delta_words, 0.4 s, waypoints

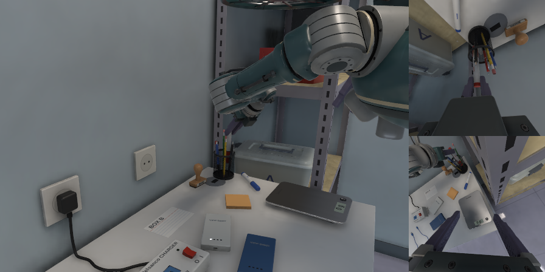R 410 141 821, -40 90 14, 84 30 46, 80. L 96 265 981, -33 71 62, -88 0 -48, 15. Camera 434, 0 28 96, 100 -2 0

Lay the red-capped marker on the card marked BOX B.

R right 0 L left 7 up 116 near 14 tipnear 2 ccw 2 tipleft 2 close 15
